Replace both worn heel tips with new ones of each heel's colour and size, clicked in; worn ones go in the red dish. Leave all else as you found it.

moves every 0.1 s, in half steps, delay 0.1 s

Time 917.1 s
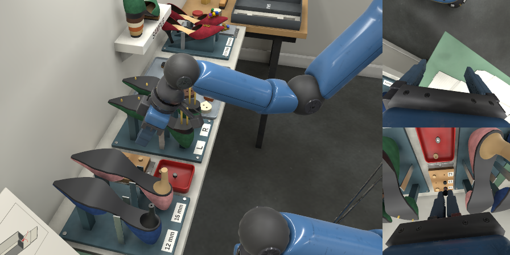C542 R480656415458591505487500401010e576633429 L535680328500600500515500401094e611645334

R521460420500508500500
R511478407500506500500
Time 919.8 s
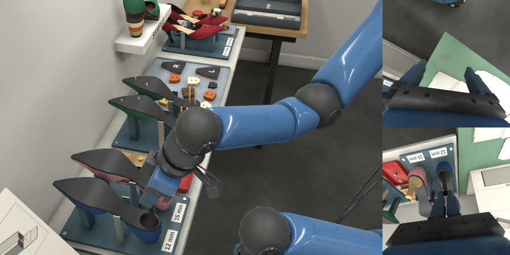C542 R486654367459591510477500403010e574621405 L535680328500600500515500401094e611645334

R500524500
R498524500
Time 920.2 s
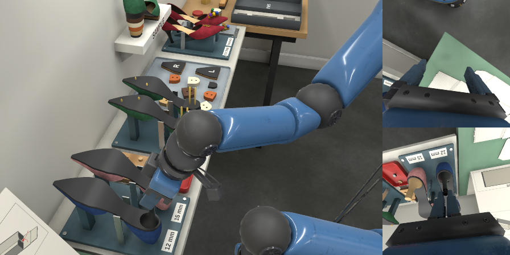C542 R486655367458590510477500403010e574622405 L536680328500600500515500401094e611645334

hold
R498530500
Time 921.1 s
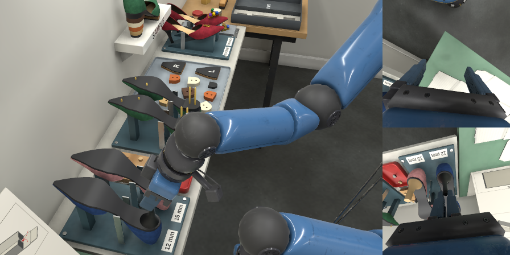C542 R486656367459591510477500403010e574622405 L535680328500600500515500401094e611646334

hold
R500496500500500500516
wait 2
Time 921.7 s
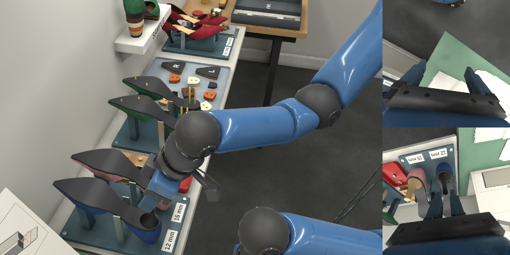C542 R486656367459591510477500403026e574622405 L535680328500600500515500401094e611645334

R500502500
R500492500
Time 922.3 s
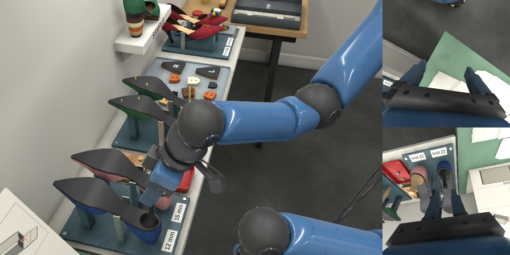C542 R490647366459591510477500403026e575622404 L535680328500600500515500401094e611645334

R564462484
R561476486500500500540
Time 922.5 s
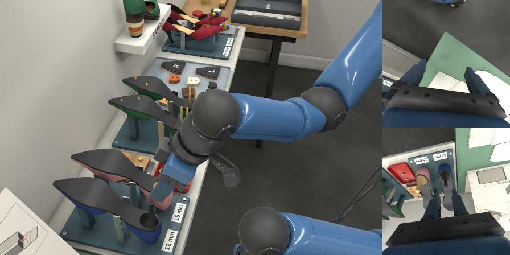C542 R497642365459591510477500403044e578624403 L535680328500600500515500401094e611645334

R547484488500500500527
R527490494
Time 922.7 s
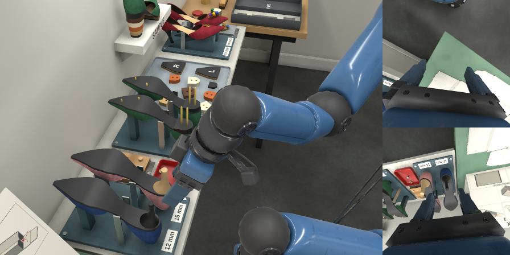C542 R501641364458590509477499403065e580625403 L535680328500600500515500401094e611645334

hold
hold
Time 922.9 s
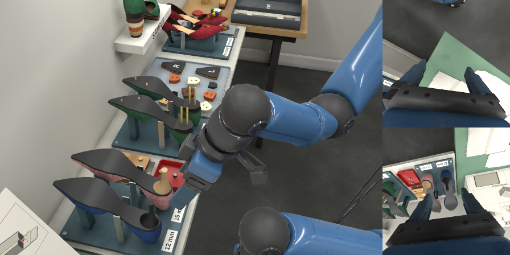C542 R503640363458590509477500403071e581626402 L535680328500600500515500401094e611645334

hold
R500500500
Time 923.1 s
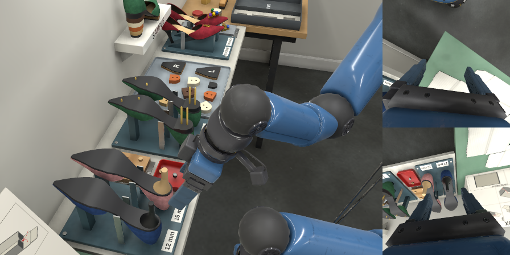C542 R503640363459590510477500403071e581626402 L535680328500600500515500401094e611645334

hold
hold
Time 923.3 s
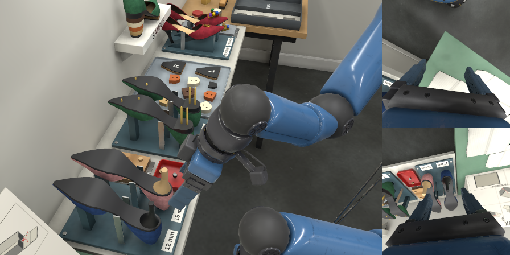C542 R503640363459591510477500403071e581626402 L535680328500600500515500401094e611645334

hold
hold
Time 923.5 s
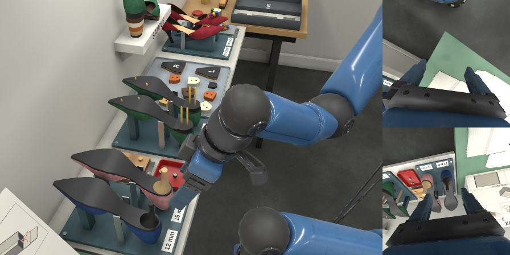C542 R503640363459591510477500403071e581626402 L535680328500600500515500401094e611645334

hold
hold
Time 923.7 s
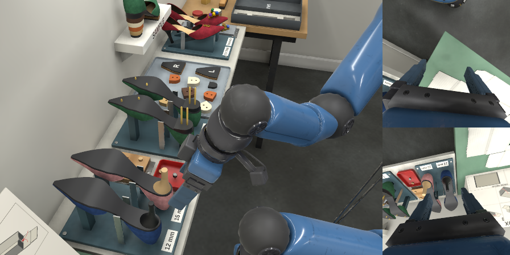C542 R503640363459591510477500403071e581626402 L535680328500600500515500401094e611645334

done
